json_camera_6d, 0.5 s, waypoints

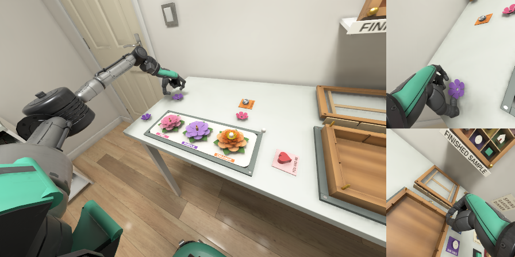R 491 -9 187, 15 72 68, 50 -65 57, 0, tips 14 42 123, 19 52 126, 6 44 68, -10 41 61, -21 40 55. L -89 -182 657, 16 71 68, -88 42 -23, 32, tips 15 -15 107, 16 -79 108, 6 -44 74, -10 -40 66, -21 -39 59. Base. Head 31 30. Camera 1164, -15 -71 -69
{"right": {"position": [0.491, -0.009, 0.187], "rotation": [-0.850, -0.259, 0.458, 0.505, -0.649, 0.569], "gripper": 0.000, "thumb": [0.014, 0.042, 0.123], "index": [0.019, 0.052, 0.126], "middle": [0.006, 0.044, 0.068], "ring": [-0.010, 0.041, 0.061], "little": [-0.021, 0.040, 0.055]}, "left": {"position": [-0.089, -0.182, 0.657], "rotation": [0.450, 0.563, -0.694, -0.878, 0.420, -0.228], "gripper": 0.032, "thumb": [0.015, -0.015, 0.107], "index": [0.016, -0.079, 0.108], "middle": [0.006, -0.044, 0.074], "ring": [-0.010, -0.040, 0.066], "little": [-0.021, -0.039, 0.059]}, "base": [0.000, 0.000, 0.000], "head": [0.544, 0.519]}

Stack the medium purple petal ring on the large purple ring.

{"right": {"position": [0.491, -0.009, 0.187], "rotation": [-0.850, -0.259, 0.458, 0.504, -0.649, 0.569], "gripper": 0.000, "thumb": [0.015, 0.044, 0.122], "index": [0.019, 0.049, 0.125], "middle": [0.006, 0.044, 0.068], "ring": [-0.010, 0.041, 0.061], "little": [-0.021, 0.040, 0.055]}, "left": {"position": [-0.079, -0.162, 0.678], "rotation": [0.442, 0.566, -0.696, -0.882, 0.415, -0.223], "gripper": 0.031, "thumb": [0.016, -0.015, 0.107], "index": [0.015, -0.079, 0.108], "middle": [0.006, -0.044, 0.074], "ring": [-0.010, -0.041, 0.065], "little": [-0.022, -0.039, 0.059]}, "base": [0.000, 0.000, 0.000], "head": [0.544, 0.519]}
